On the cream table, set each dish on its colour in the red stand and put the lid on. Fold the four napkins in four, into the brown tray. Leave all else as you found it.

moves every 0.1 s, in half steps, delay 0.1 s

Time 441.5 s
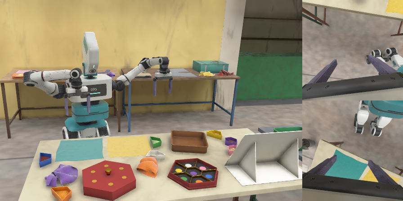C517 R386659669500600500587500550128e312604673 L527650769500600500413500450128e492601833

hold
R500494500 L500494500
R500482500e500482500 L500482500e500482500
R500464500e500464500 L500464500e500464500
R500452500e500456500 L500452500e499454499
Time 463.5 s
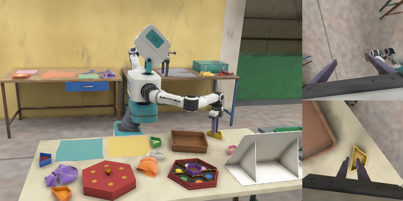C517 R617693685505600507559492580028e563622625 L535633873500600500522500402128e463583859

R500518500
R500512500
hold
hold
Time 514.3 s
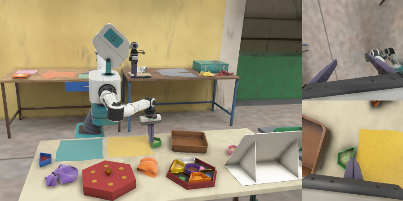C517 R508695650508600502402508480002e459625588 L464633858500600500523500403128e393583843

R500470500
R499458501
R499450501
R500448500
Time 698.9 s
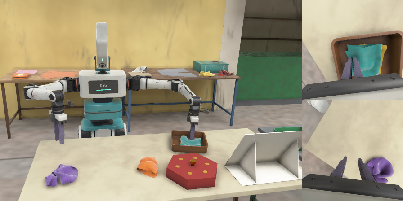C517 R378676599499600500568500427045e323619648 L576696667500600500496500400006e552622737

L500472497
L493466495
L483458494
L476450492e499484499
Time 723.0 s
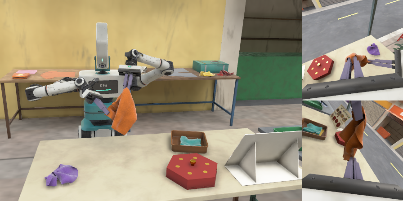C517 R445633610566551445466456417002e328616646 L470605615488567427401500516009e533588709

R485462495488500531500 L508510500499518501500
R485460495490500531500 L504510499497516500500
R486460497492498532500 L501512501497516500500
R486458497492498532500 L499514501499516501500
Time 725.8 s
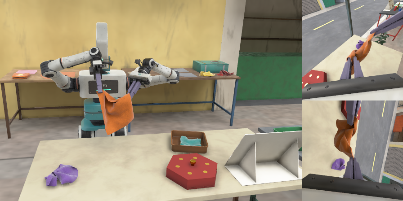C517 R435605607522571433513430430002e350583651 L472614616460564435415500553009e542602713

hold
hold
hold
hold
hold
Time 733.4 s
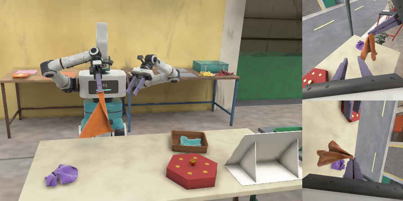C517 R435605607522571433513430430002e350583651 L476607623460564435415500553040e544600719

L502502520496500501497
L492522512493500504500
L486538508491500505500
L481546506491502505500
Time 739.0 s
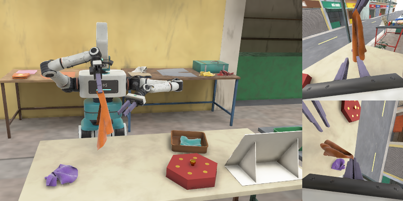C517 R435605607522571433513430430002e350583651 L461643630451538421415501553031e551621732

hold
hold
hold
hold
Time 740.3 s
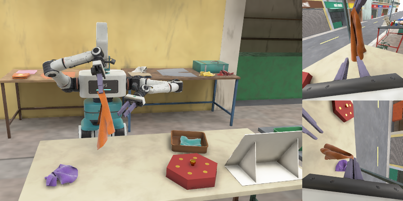C517 R437605605518572433490433426002e354582651 L461645629454537419413500550031e551623730

R506500495503520486500 L497504497500496500500
R507498493503520486500 L499506499499496501500
R507498493506520486500 L500506497499496501500
R507500493506520486500 L500506497500496500500
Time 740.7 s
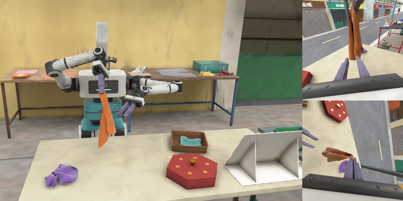C517 R438605604515573433472438427002e358582651 L461646628456536418412500547031e550624729

R506500495503520486500 L499506499500496500500
R506500495505522487500 L499506499500496500500
R506500495505522487500 L499506499500496500500
R507500493505520487500 L500506497500496500500
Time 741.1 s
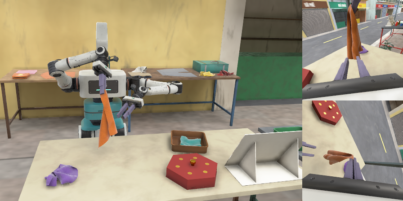C517 R440605603511574433454444431002e362582652 L461647628459536416410500544031e550625727

R507500493503520486500 L499506499500496500500
R506500495505520485500 L499504499
R506500495506520486500 L500506497499496501500
R506500495506520486500 L500506497
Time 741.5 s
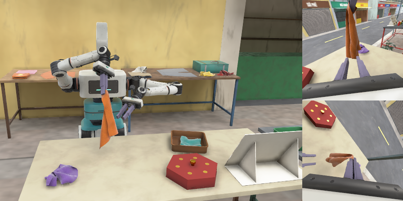C517 R441605601509575435439453437002e366582652 L460648627461536415409500542031e550626726

R509500495505520487500 L499506499500496500500
R509498495505520487500 L499506499500496500500
R506498495503520486500 L499506499500496500500
R506500495503520486500 L500506497500496500500
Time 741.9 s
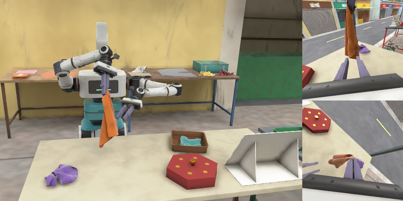C517 R443605600507577437425462446002e370582653 L460650627463536414408500539031e549628724

R506500495505520487500 L500506497500496500500
R507500493506520486500 L499506499500496500500
R509500495505520485500 L499506499499496501500
R506500495503520486500 L499506499499496501500
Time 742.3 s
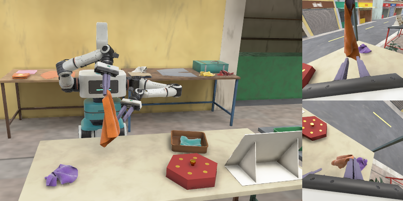C517 R444605599505579439414473457002e374582653 L460651627466535413407500536031e548629722

R506500495505520487500 L500506497500496500500
R506500495505522487500 L500504497500496500500
R509500495505522487500 L499506499500496500500
R509500495505520487500 L499506499500496500500
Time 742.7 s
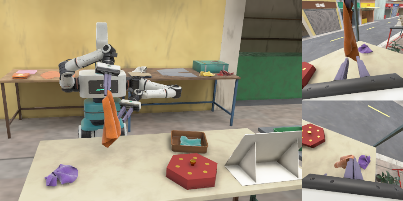C517 R446605598503581441406483471002e378582655 L460652626469535412406499533031e548630720

R507500493506520486500 L499506499500496500500
R507500493505520485500 L499506499500496500500
R507500496503518486500 L499506499e496502493
R507500496503516489500 L500504497500496500500e496500490
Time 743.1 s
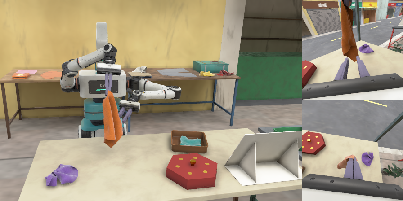C517 R448605596504583444401494485002e382583656 L460653626471535411405499531031e547632719

R504498496503514492500 L500502497e499500493
R503498497502508496500 L499502499e499500496
R501500499500504497500 L500502500e499500499
hold
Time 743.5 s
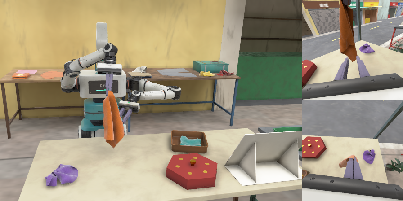C517 R448605596503584445400498492002e384583657 L460654625472535410404499530031e547632717

hold
hold
hold
hold
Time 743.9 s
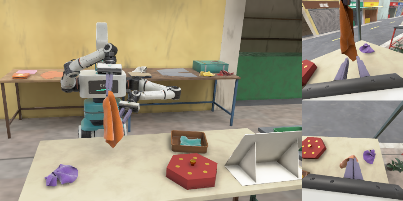C517 R448605596503584445400499492002e384583656 L459654625472535410404499530031e547632717

hold
hold
hold
hold
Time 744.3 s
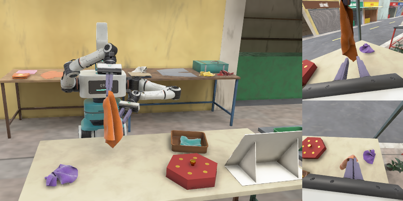C517 R448605596503584445400499492002e384583656 L459654625472535410404499530031e547632717

hold
hold
hold
hold
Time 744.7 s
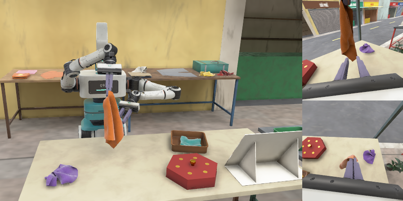C517 R448605596503584445400499492002e384583656 L460654625472535410404499530031e547632718

hold
hold
hold
hold
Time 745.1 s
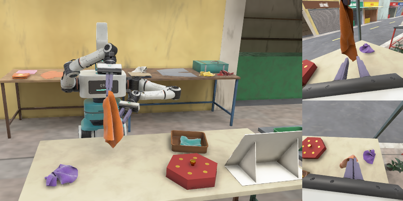C517 R448605596503584445400499492002e384583656 L460654625472535410404499530031e547632718

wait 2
R500500500501504499500
R500500500500508494500
R501500501500514492500
R500500500502520487500
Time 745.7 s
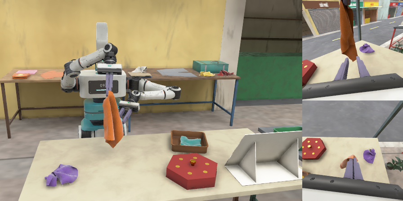C517 R448605596503584445400501496002e384583657 L460654625472535410404499530031e547632718

R501500501502524485500
R501500501501526483500
R500500500501526483500
R501500499501526483500
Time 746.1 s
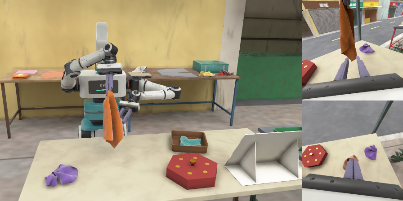C517 R448605596503584446402513514002e384583657 L460654625472535410404499530031e547632718

R501500499501526483500
R501500501501526483500
R501500501501526483500
R500500500502524485500
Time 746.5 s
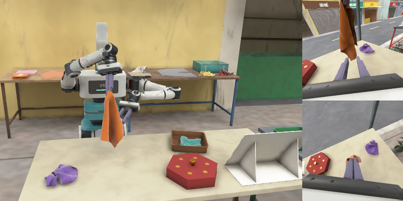C517 R449605596503584446409525533002e385583657 L460654625472535410404499530031e547632718

R500500500502524485500
R500500500501526483500
R501500501499526484500
R501500501502526485500
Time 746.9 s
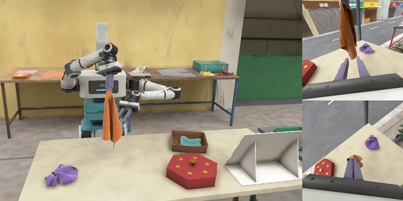C517 R449605596503584446421536550002e385584657 L460654625472535410404499530031e547632718

R503502500502526485500
R501500499501526483500
R500500500501526483500
R500500500501526483500
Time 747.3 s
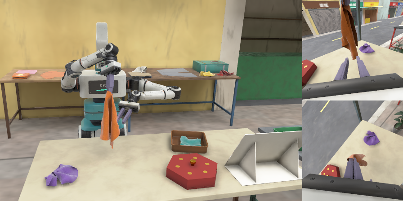C517 R449605596503584446438544565002e386584657 L460654625472535410404499530031e547632718

R501500501501524483500
R501500501501524483500
R500500500502524485500
R500500500502522487500
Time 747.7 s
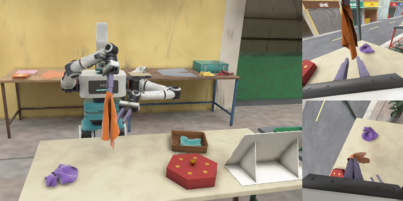C517 R449605596503584446457550575002e386584657 L459654625472535410404499530031e547632718

R501500501500516492500
R500500500499512493500
hold
hold
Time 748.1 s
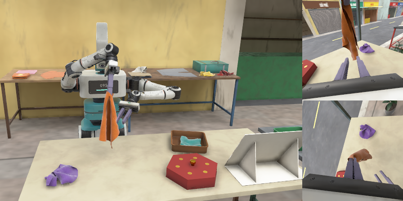C517 R449605596503584446470552579002e386584657 L460654625472535410404499530031e547632718

hold
hold
hold
hold
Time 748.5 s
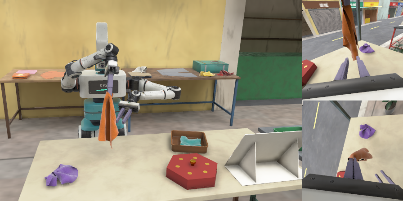C517 R449605596503584446469552579002e386584657 L460654625472535410404499530031e547632718

hold
hold
hold
hold
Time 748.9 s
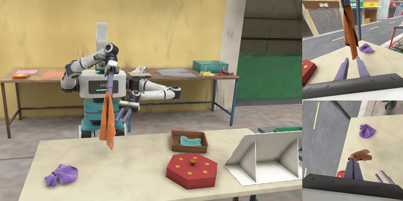C517 R449605596503584446469552579002e386584657 L460654625472535410404499530031e547632718

hold
hold
hold
hold
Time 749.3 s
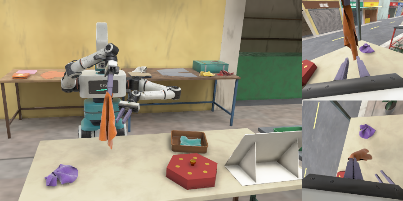C517 R449605596503584446469552579002e386584657 L460654625472535410404499530031e547632718

hold
hold
hold
hold
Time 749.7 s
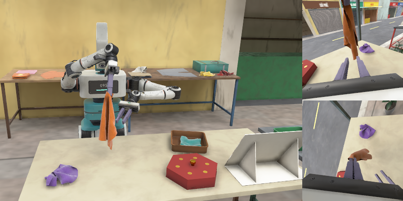C517 R449605596503584446469552579002e386584657 L460654625472535410404499530031e547632718

hold
hold
hold
hold
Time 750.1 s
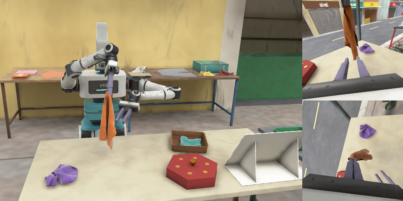C517 R449605596503584446469552579002e386584657 L460654625472535410404499530031e547632718

hold
hold
hold
hold
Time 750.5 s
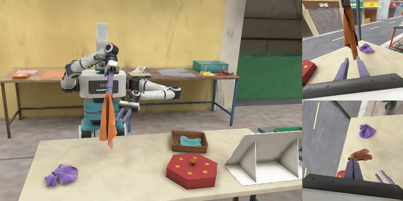C517 R449605596503584446469552579002e386584657 L460654625472535410404499530031e547632718

hold
hold
hold
L502500493497496500503
L502502485497490500511
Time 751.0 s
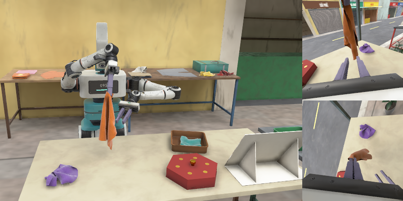C517 R449605596503584446469552579002e386584657 L460654625472534410404500529031e546632717

L503502470496482501500
L506502459493474501514
L507504452492470500500
L509502451492470500506e452522433
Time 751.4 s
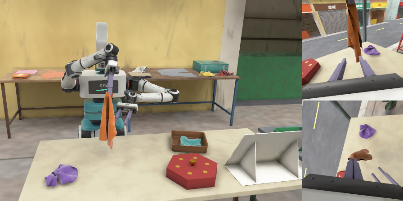C517 R449605596503584446469552579002e386584657 L461655618486531406401500514053e539638705

L506502454493474501500e454514442
L505502455494480500500
L504504458497486500500
L503504459
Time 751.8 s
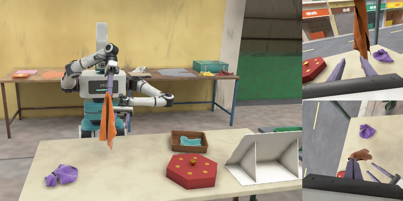C517 R449605596503584446469552579002e386584657 L462655608504526404400500496059e531640695

L501502460
L500502462
L500502465
L498502466e489496488
